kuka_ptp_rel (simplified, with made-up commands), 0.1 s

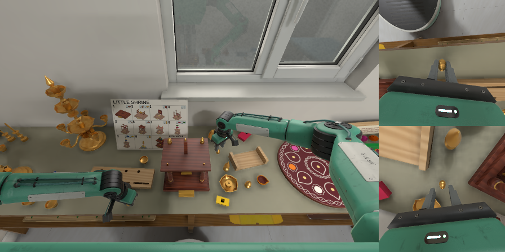R joints 70 28 -99 75 77 -68 14, 639 -166 54, -1 1 -100, -61 80 1, 34. L joints 57 59 -106 122 48 -65 61, 355 270 34, 0 0 -100, 24 97 0, 18. Torso joints 739. Base. Head 0 47. Camera 135 1 769, 68 0 -73, 0 -100 0

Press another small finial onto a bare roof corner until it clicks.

R: PTP_REL {A1 -0.92, A2 -0.56, A3 0.01, A4 -1.33, A5 -0.35, A6 0.75, A7 -0.53}
L: GRIP(0.4)
